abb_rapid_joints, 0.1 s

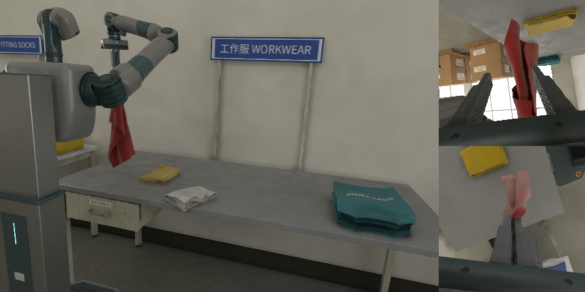R joints 122 13 -79 94 -59 104 -150, 481 18 1383, 5 -1 -100, -85 53 -4, 4. L joints 75 64 -90 94 151 -73 -96, 515 254 1071, -26 -87 -41, 96 -29 -1, 67. Torso joints 796. Base. Camera -934 -965 1375, 94 26 -22, 28 -96 5
T_ROB_R: MoveAbsJ [122.3,13.0,-79.0,93.7,-59.3,104.3,-150.5], vmax, fine, tool0;
T_ROB_R: g_MoveTo 3.7;
T_ROB_L: MoveAbsJ [75.5,64.5,-89.8,93.6,150.6,-73.0,-96.0], vmax, fine, tool0;
T_ROB_L: g_MoveTo 67.2;
Set_torso [796.3];
Set_base [0.0,0.0,0.0];

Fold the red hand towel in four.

T_ROB_R: MoveAbsJ [122.7,12.0,-80.8,89.8,-61.4,103.7,-153.8], vmax, fine, tool0;
T_ROB_R: g_MoveTo 0.0;
T_ROB_L: MoveAbsJ [76.5,64.9,-90.1,94.1,148.9,-72.7,-94.6], vmax, fine, tool0;
Set_base [-0.1,0.1,0.0];
